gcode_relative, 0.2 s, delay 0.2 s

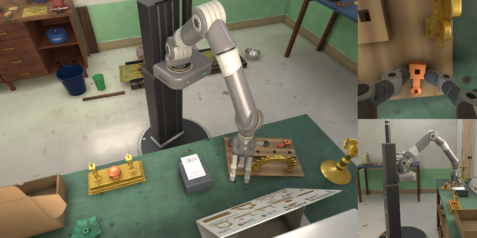R 614 -101 32, 4 4 -100, 62 -78 -1, 21, tips 0 -23 176, 30 106 171, 0 20 177, -30 103 173. Base. Camera 911 -705 960, -53 44 -72, 64 77 -1

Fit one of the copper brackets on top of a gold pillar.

G91 G1 X-0.1 Y0.1 Z8.5 A0.0 B0.0 C0.0 S6.1
M100 (ring) 0.0 -2.4 0.9
